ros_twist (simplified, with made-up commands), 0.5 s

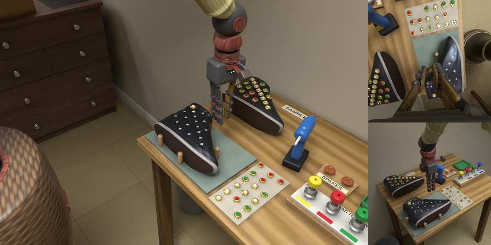R 668 -2 148, 1 -1 -100, -100 -2 -1, 19. Camera 226 -577 694, 38 68 -63, 88 -48 0

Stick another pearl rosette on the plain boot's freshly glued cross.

twist: {linear: {x: -0.042, y: 0.196, z: -0.028}, angular: {x: 0.00, y: -0.01, z: 0.03}}
gripper: {position: 0.015}
